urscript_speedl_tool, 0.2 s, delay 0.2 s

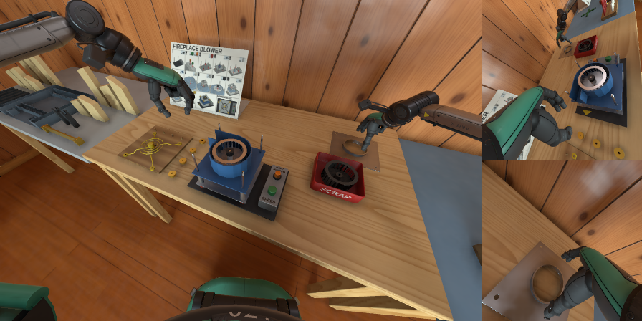R 470 418 477, 1 100 -1, 36 1 93, 96, tips 15 -13 123, 23 106 124, 6 106 125, -10 40 66, -21 39 60. L -184 250 407, 0 100 2, -94 1 -33, 38, tips 15 -20 124, 24 -73 125, 6 -74 125, -10 -40 66, -21 -39 60. Base. Head 4 41. Camera 481, -1 75 66, 100 1 0

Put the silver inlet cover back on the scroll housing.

speedl(in_tool([0.000, 0.000, 0.000, 0.00, 0.00, 0.00]), a=5) # right
rq_move(0) # right
set_thumb([0.000, 0.000, 0.000]) # right
set_index([0.000, 0.000, 0.000]) # right
set_middle([0.000, 0.000, 0.000]) # right
set_ring([0.000, 0.000, 0.000]) # right
set_little([0.000, 0.000, 0.000]) # right
speedl(in_tool([-0.156, 0.077, 0.003, 0.00, 0.01, -1.26]), a=5) # left
rq_move(153) # left
set_thumb([0.000, 0.000, 0.000]) # left
set_index([0.000, 0.000, 0.000]) # left
set_middle([0.000, 0.000, 0.000]) # left
set_ring([0.000, 0.000, 0.000]) # left
set_little([0.000, 0.000, 0.000]) # left
set_base([0.000, 0.000, 0.00])
set_head([0.00, 0.00])
